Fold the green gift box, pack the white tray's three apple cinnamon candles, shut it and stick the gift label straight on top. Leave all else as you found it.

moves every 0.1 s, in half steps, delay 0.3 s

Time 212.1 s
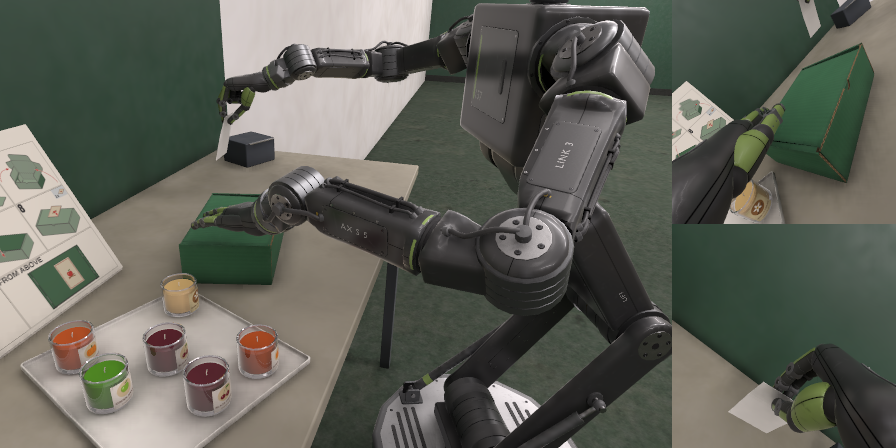C525 R435566543457590502410457509000t515541624i524552625m507553625r490543556l478542551e535540592 L464599432480596519569528434030t555396575i527356597m504346602r483359602l460378585e551561363

R509498375500476506500
R509496375500474508500e457520447
R511498376500474508500e459518444
R511498376500476506500e458518437
R512498378500476506500e460516433
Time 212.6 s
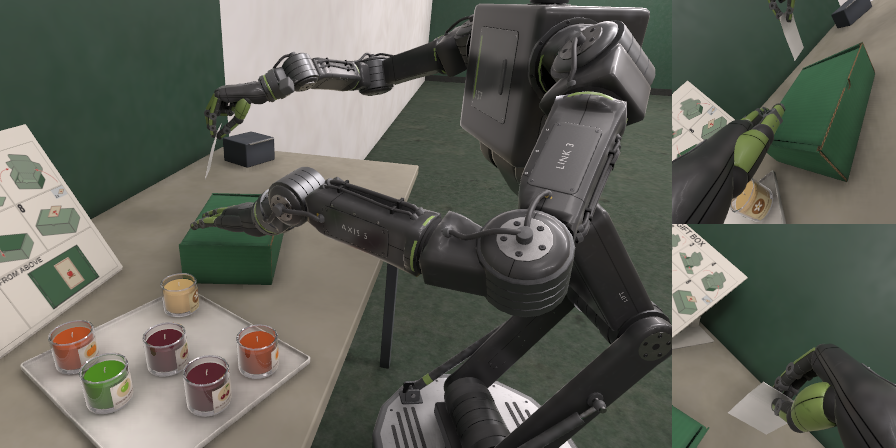C525 R436567509453588492413452488000t515541624i524552625m507553625r490543556l478542551e523546579 L464599432480596519570528434030t555396575i527356597m504346602r483359602l460378585e551561363

R511496382500478508500e465516435 L502498501
R511496403500482508500
R509496430500486506500t501510497m500497499
R507496464499492502500
hold
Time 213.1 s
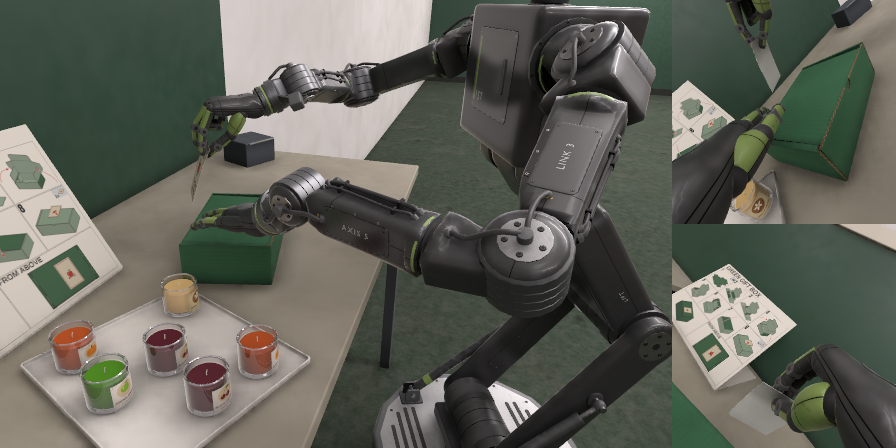C525 R438566477450585482420447471000t515541624i524552625m507553625r490543556l478542551e514550562 L464599432480596519570528434030t555396575i527356597m504346602r483359602l460378585e551561363

R501498502
hold
hold
hold
hold
